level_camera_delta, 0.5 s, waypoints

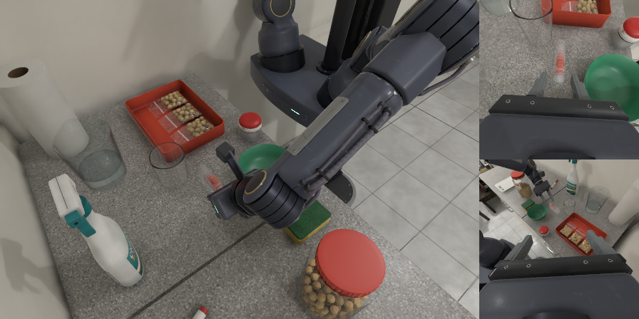R -63 245 789, -9 58 -81, -99 -2 10, 110. L -46 522 350, -39 73 56, 82 0 58, 47. Camera 579, -2 77 64, 100 2 0

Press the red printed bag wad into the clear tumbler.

R500500500500500500500 L494528508499499499500
